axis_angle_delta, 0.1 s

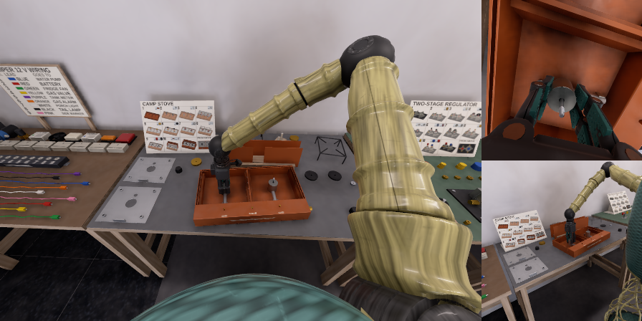R 649 -115 53, 0 -1 -100, -97 25 0, 40. Base. Head -18 43. Camera 129 -26 694, 70 -23 -68, -31 -95 0

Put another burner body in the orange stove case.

position: 0.0 0.0 -0.1; gripper: 5.6
base: 0.0 0.0 0.0
